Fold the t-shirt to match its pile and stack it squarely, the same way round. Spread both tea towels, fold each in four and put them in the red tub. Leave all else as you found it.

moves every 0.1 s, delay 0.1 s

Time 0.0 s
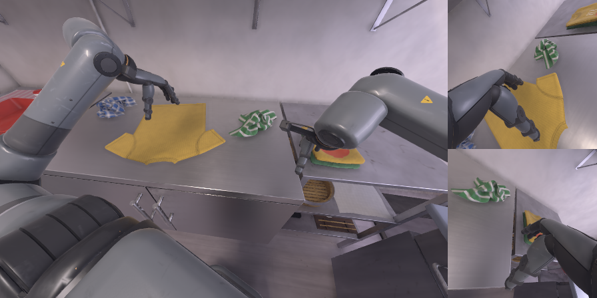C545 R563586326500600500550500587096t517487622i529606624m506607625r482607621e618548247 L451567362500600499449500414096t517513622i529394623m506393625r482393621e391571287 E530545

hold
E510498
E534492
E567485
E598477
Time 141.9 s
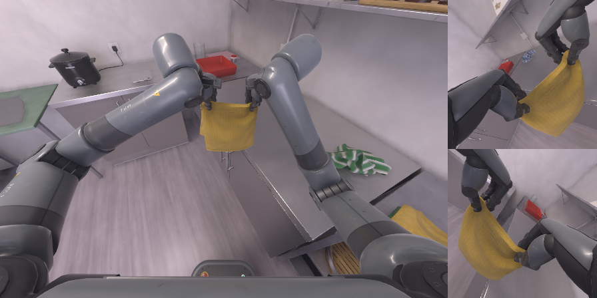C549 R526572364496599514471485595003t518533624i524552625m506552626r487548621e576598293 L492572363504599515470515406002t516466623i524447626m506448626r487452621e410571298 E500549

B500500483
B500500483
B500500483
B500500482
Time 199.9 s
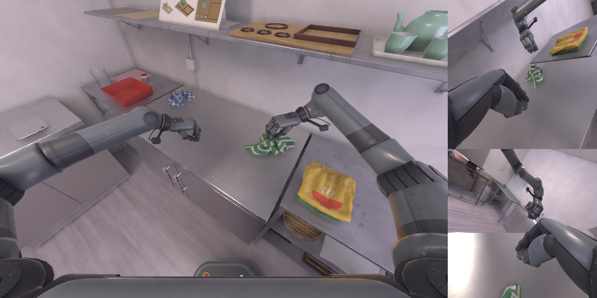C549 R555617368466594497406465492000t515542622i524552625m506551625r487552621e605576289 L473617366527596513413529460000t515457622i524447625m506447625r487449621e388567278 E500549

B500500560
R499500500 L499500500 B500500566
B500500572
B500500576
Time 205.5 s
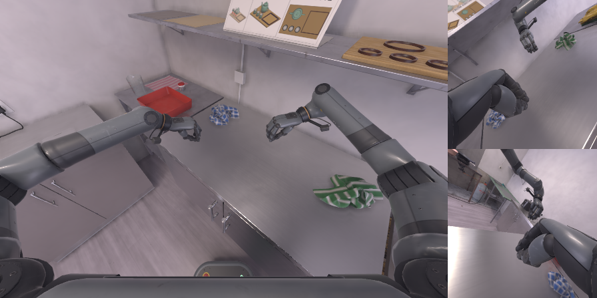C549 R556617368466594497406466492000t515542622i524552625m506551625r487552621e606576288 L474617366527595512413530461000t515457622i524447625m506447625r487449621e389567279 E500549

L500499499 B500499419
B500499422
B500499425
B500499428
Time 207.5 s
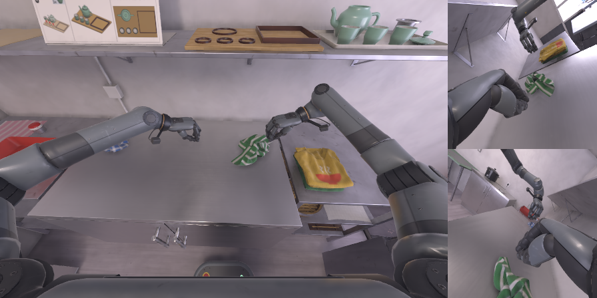C549 R555617368466594497406466492000t515542622i524552625m506551625r487552621e606576289 L473617366527595512413530461000t515457622i524447625m506447625r487449621e389567279 E500549

R507502498497516502500 L509506503500502501500
R509503497496518502500t501500500i500499500m500500499r500501500 L512507503500503501500t501501500i500501500m500500499r500498500
R509503497497518502500t500498500i500502500m500503499r500503500 L512508503500503502500t501504501i500498500m500498500r500496500
R508504498497519502500t500494501i501506500m500506500r499506500 L511508504499502502500t500507501i500495500m500496500r499494500
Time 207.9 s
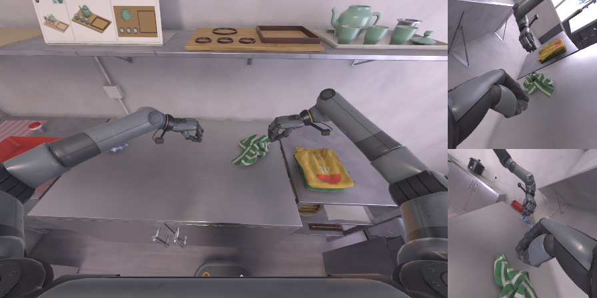C549 R557618368464593500407464507000t515542622i524552625m506551625r487552621e612578282 L475619367527596512412529462000t515457622i524447625m506447625r487449621e391569281 E500549

R508504498497519502500t500496501i500504500m500504500r500504500 L510508504499502501500t500505501i500496500
R507503498497518502500t501495501i500505500m500504500r500504500 L509508504500502501500t500505500i500496500m500496500r500496500
R506503498497518502500m500503500r500503500e514493479 L510508503500503502500i500497500
R506504498497519502500m500503500e514490479 L510507503500503502500t501502501m500498500r500498500
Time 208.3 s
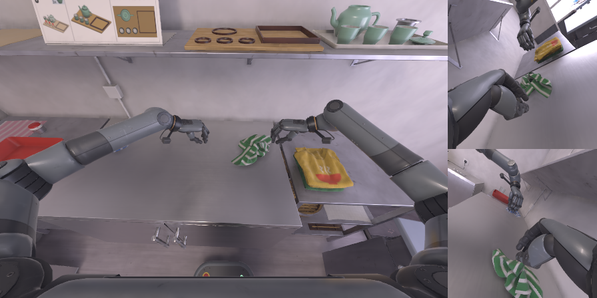C549 R561620367462592506415463538003t516537623i524557625m506557625r487557621e618578272 L481623368525596510410526466004t516463623i524443625m506443625r486442621e395571285 E500549

R506505499497519502500t501498500i500502500r500502500e512490481 L510507504500502501500t501502501i500498500m500498500r500498500
R505505499497518503500i500502500m500502500r500502500e510490483 L509508504500502501500
R505504499497518502500t500498500i500502500m500502500r500502500 L509508503500503502500t500502500i500498500m500498500r500498500
R505505499497519502500t500498500 L510508503
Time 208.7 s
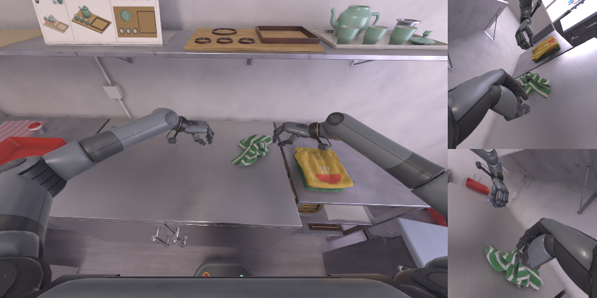C549 R563622367462591512431463562009t517534623i525560625m506560625r486560621e623573264 L485626370523597508408524469009t517466624i525440625m506440625r486440621e399573289 E500549

R504505499497519502500t500498500i500502500m500502500r500502500 L509508503500502501500t500502500m500498500r500498500
R504505499497517502500 L508507502499502501500m500499500
R503503499497516501500i500501500m500501500r500500499 L508507503499502501500t501500500r500501500
R501504499497515502500t500498500i500501500m500501500r500501500e503497492 L507507503500502502500t500501500i500499500m500499500r500499500
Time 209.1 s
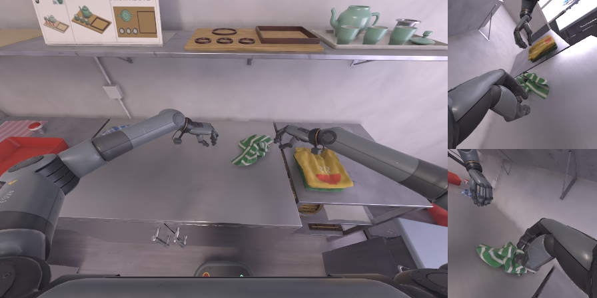C549 R565624367463591518451465580013t517532623i525562625m506562625r486562621e627566260 L489630371521598507406522473013t517468624i525439625m506438625r486438621e404575292 E500549

R499503499498514502500i500501500r500501500e500522486 L507506502500502502500
R500504499497515502500t500498500i500502500m500502500r500502500 L507506502500502501500t500502500i500498500m500498500r500498500
R501505499497517502500 L509507502500502501500m500499500
R501505500498518502500t500499500r500502500 L508508502500502501500t500502500i500498500m500498500r500498500
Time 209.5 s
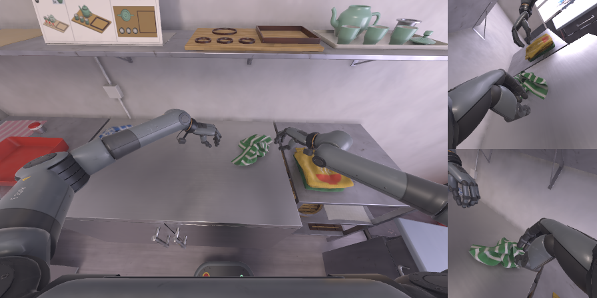C549 R566625366465591522471468590016t517530623i525563625m506563625r486563621e627571255 L492633372519598506405520476015t517469624i525438625m506437625r486437621e408576295 E500549

R501506500499519503500i500501500 L508508502500503501500
R500506500500518504500t500499500i500501500m500501500 L508508503500503502500t500502500i500498500m500498500r500498500
R499506500502517505500 L509508502500503502500
R499506500503516505500t500498500i500501500m500501500r500501500 L508508502500502501500t500502500i500498500r500498500
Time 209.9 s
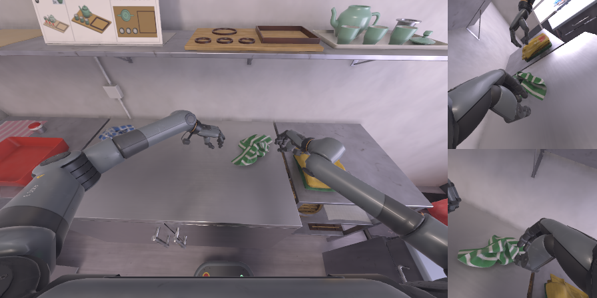C549 R566628367468590529498469595019t517530623i525564625m506564625r486565621e621590248 L496636373517598505404518480019t517471624i525436625m506435625r486435621e413578297 E500549

R498506500504516505500m500501500 L507508502499502501500t500501500m500499500r500499500
R496506500504516506500i500501500m500501500r500502500 L508508501499502502500t500501500m500498500r500498500
R496507501504516506500i500501500m500501500r500501500 L508508501500502502500t500501500r500499500
R496507502503516506500t500499500i500502500m500501500r500501500 L508508502500503501500t500502500i500498500r500498500
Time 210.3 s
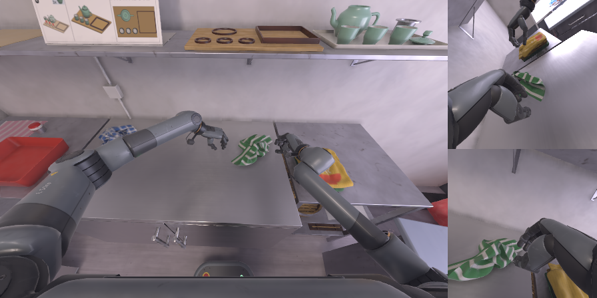C549 R565630367468586541524466591021t517528623i525565625m506566625r486566621e608608242 L499640374515599503403516483022t517472624i525434625m506434625r486434621e418579300 E500549

R495508502503516506500i500501500m500501500 L508508502500503501500m500499500r500499500
R495507502504516506500t500498500i500501500m500501500r500501500 L507508502500502502500t500502500m500499500r500499500
R495507503504516506500t500499500m500501500e459520496 L507509501500502502500m500499500r500499500
R495508503504516505500t500499500i500501500m500501500r500501500e460516498 L507509501500503501500t500502500i500498500m500498500r500498500
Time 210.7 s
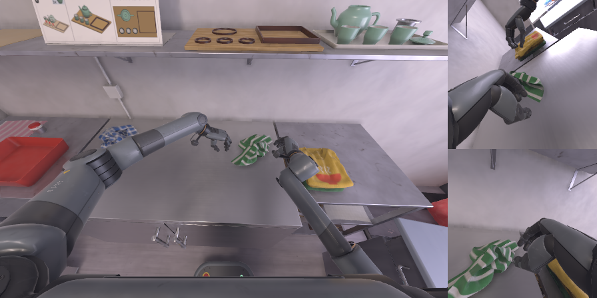C549 R564633368471581551546465582023t517527623i525567625m506567625r486567621e590620238 L502643375514599503402514486025t517474624i525432625m506432625r486432621e423580301 E500549

R495508503504516505500t500499500m500501500r500501500e461512500 L507509501500503501500
R495508503503516506500i500502500m500501500r500502500e469508502 L508508501500502502500t500502500m500498500r500498500
R495508504503517506500t500499500i500501500m500501500r500501500e479505506 L507508500499502502500
R495508504504516506500t500498500i500501500m500502500r500501500e485502509 L507508500499503501500t500502500i500499500m500498500r500499500
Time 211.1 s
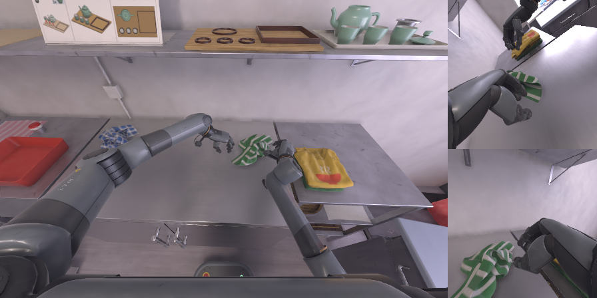C549 R562637370479575563570467563026t516526623i525568625m506568625r486568621e574625238 L506648375511599502401511490029t516476624i526430625m506430625r485430621e429581303 E500549

R495509505504516506500i500501500m500501500e489501510 L508508500500503501500m500499500r500499500
R496509505504516506500m500501500r500501500e492500513 L507509500500502502500t500502500i500498500m500499500r500499500
R496509504503516506500i500501500r500501500e493500515 L507509500500502502500m500499500r500499500
R497508505503516506500t500499500i500501500m500501500r500502500e494499517 L507508501500502501500
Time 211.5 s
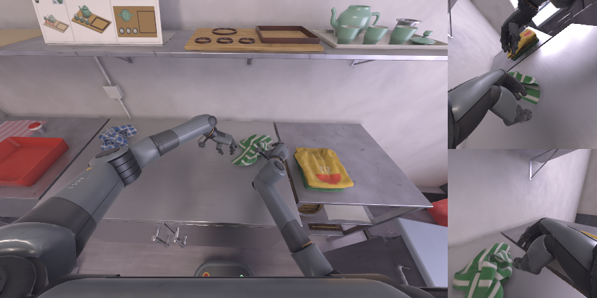C549 R561640372489570571586471542029t516524623i526569625m506569625r485569621e569626242 L509651375509600501401509494032t516478624i526429625m506429625r485429621e435582304 E500549

R497509505504516506500r500501500e495498519 L506508500
R498510505504515506500e495497519 L506509500
R498510505502511504500e497497516 L506509500
R499509506501506502500e501497513 L506508499
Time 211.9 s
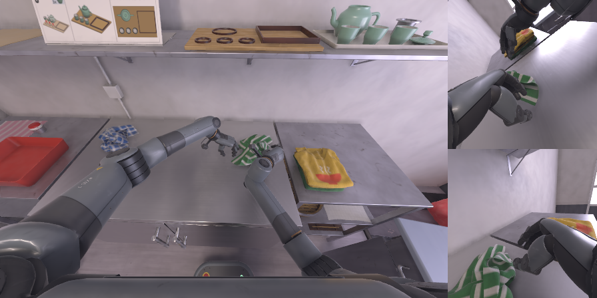C549 R560644374500565576596478519030t516524623i526570625m506570625r485571621e566625250 L512655376508600500400508496034t516478624i526428625m506428625r485428621e440583305 E500549

R500510507e507496512 L506509499
R501512507e512495513 L505509500500500501500
R502513508e511495513 L506509500
R502513509e505496512 L505509500
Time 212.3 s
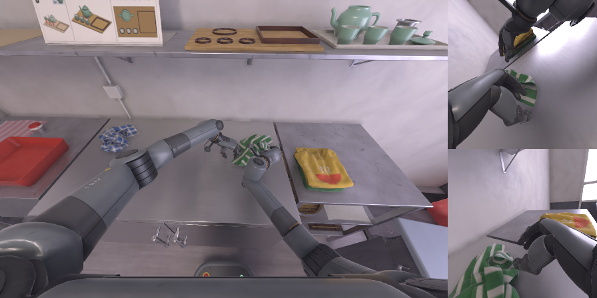C549 R560649378503564576597480513030t516523623i526570625m506570625r485571621e569623256 L514659375508600500400508496034t516478624i526428625m506428625r485428621e445584305 E500549

R501513509 L505509500
R499511508 L504508500
R499507505 L502505499
L501501499
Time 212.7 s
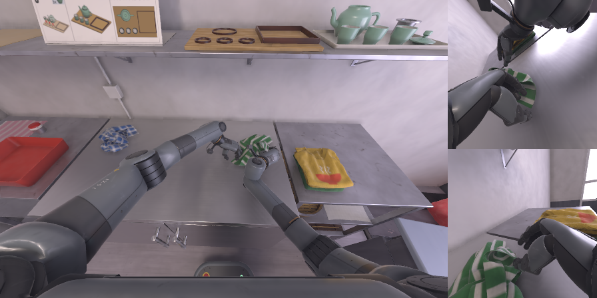C549 R560655381503565576597480513030t516523623i526570625m506570625r485571621e569622260 L516663376508600500400508496034t516478624i526428625m506428625r485428621e451585304 E500549

hold
hold
R500501502 L501501500
R500503505 L504503500
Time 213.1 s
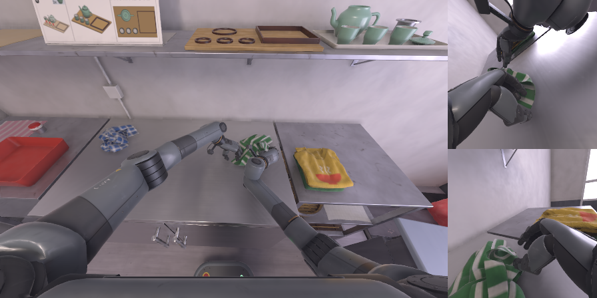C549 R560655382503565576597480514030t516523623i526570625m506570625r485571621e569622261 L517664375508600500400508496034t516478624i526428625m506428625r485428621e451585304 E500549

R500505508 L506503500
R501505510 L506504500
R501504510 L505504501
R501504510 L504504501
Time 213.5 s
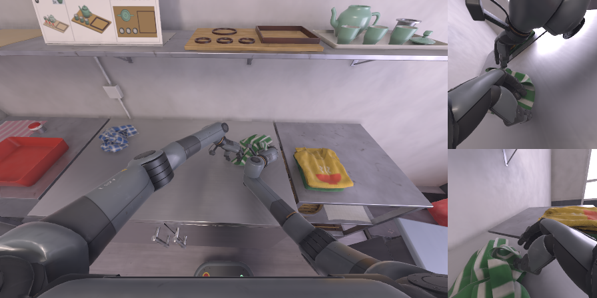C549 R560657386503565576597480514030t516523623i526570625m506570625r485571621e568621264 L519665375508600500400508496034t516478624i526428625m506428625r485428621e456585304 E500549

R500503510 L503504501
R500502510 L501505499
R500500509 L500504498e514500497
R500500507 L499504497e513500498
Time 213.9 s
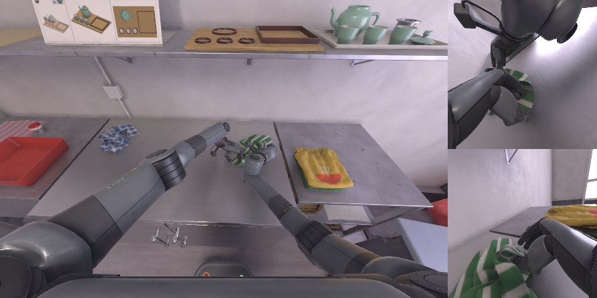C549 R560659390503565576597480514030t516523623i526570625m506570625r485571621e566619268 L520667376508600501400508496034t516478624i526428625m506428625r485428621e464583303 E500549

R500500506 L500505496e501504499
R500501505 L499506497t502500500e488513499
Le489511498
Lt503500501
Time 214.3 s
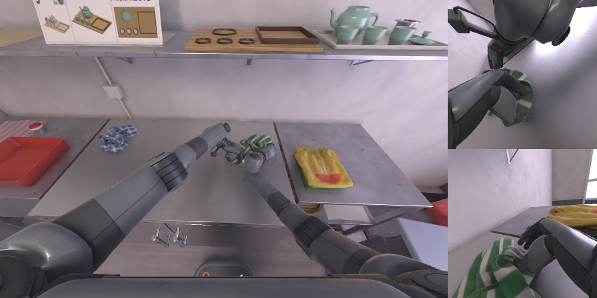C549 R560659393503564576597480514030t516523623i526570625m506570625r485571621e565618272 L520667376508600501400508496034t514478623i526428625m506428625r485428621e465584303 E500549

Lt504500501
R501501501
Lt505500501
hold
